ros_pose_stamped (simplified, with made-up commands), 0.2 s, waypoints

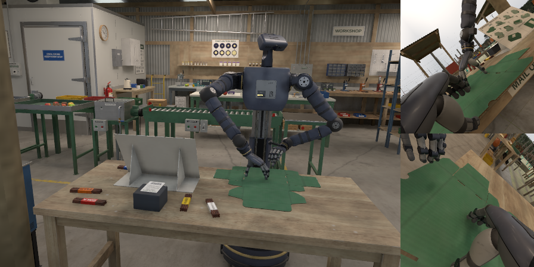R 453 -42 23, 0 -1 -100, 4 100 -1, 93, tips 15 -7 124, 21 101 125, 4 101 125, -13 101 122, -28 100 105. L 263 56 42, 57 -29 -77, -69 34 -64, 53, tips 15 -13 124, 21 -80 125, 4 -81 125, -12 -81 122, -27 -83 109. Base. Camera 2011 -123 611, -96 -15 -23, -16 99 2
right_pose: {position: {x: 0.4530, y: -0.0422, z: 0.0228}, orientation: {x: -0.019, y: -1.000, z: 0.004, w: 0.002}}
right_gripper: {position: 0.0932}
right_thumb: {thumb_x: 0.0146, thumb_y: -0.0072, thumb_z: 0.1239}
right_index: {index_x: 0.0211, index_y: 0.1011, index_z: 0.1254}
right_middle: {middle_x: 0.0040, middle_y: 0.1009, middle_z: 0.1254}
right_ring: {ring_x: -0.0125, ring_y: 0.1014, ring_z: 0.1218}
right_little: {little_x: -0.0280, little_y: 0.0996, little_z: 0.1049}
left_pose: {position: {x: 0.2629, y: 0.0559, z: 0.0424}, orientation: {x: -0.496, y: 0.799, z: -0.290, w: 0.178}}
left_gripper: {position: 0.0525}
left_thumb: {thumb_x: 0.0149, thumb_y: -0.0130, thumb_z: 0.1241}
left_index: {index_x: 0.0208, index_y: -0.0803, index_z: 0.1254}
left_middle: {middle_x: 0.0042, middle_y: -0.0807, middle_z: 0.1253}
left_ring: {ring_x: -0.0123, ring_y: -0.0809, ring_z: 0.1215}
left_little: {little_x: -0.0274, little_y: -0.0828, little_z: 0.1092}
base: {forward: 0.0000, left: 0.0000, turn_left: 0.000}

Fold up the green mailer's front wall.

right_pose: {position: {x: 0.4524, y: -0.0415, z: 0.0067}, orientation: {x: -0.018, y: -1.000, z: 0.003, w: 0.001}}
right_thumb: {thumb_x: 0.0147, thumb_y: -0.0072, thumb_z: 0.1239}
right_index: {index_x: 0.0211, index_y: 0.1010, index_z: 0.1255}
right_middle: {middle_x: 0.0041, middle_y: 0.1007, middle_z: 0.1254}
right_ring: {ring_x: -0.0125, ring_y: 0.1021, ring_z: 0.1218}
right_little: {little_x: -0.0283, little_y: 0.1011, little_z: 0.1045}
left_pose: {position: {x: 0.2678, y: 0.0570, z: 0.0103}, orientation: {x: -0.494, y: 0.800, z: -0.289, w: 0.177}}
left_gripper: {position: 0.0523}
left_thumb: {thumb_x: 0.0145, thumb_y: -0.0126, thumb_z: 0.1241}
left_index: {index_x: 0.0209, index_y: -0.0800, index_z: 0.1254}
left_middle: {middle_x: 0.0042, middle_y: -0.0806, middle_z: 0.1253}
left_ring: {ring_x: -0.0123, ring_y: -0.0807, ring_z: 0.1215}
